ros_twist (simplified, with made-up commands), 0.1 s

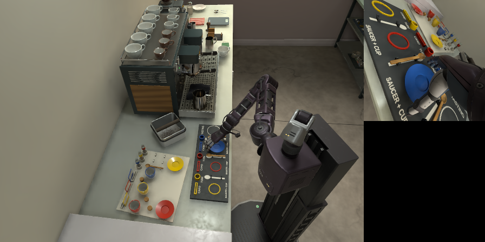R 192 -380 -8, 2 1 -100, 99 12 2, 81, tips 13 -22 96, 18 101 97, 3 102 98, -11 102 95, -24 99 77. Base. Camera 539 436 1208, -12 -66 -74, -96 27 -8

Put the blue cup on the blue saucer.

twist: {linear: {x: 0.000, y: -0.003, z: 0.070}, angular: {x: 0.00, y: 0.00, z: 0.00}}
gripper: {position: 0.081}
thumb: {thumb_x: 0.000, thumb_y: 0.000, thumb_z: 0.000}
index: {index_x: 0.000, index_y: 0.000, index_z: 0.000}
middle: {middle_x: 0.000, middle_y: 0.000, middle_z: 0.000}
ring: {ring_x: 0.000, ring_y: 0.000, ring_z: 0.000}
little: {little_x: 0.000, little_y: 0.000, little_z: 0.000}
cmd_vel: {linear: {x: 0.000, y: 0.000}, angular: {z: 0.00}}
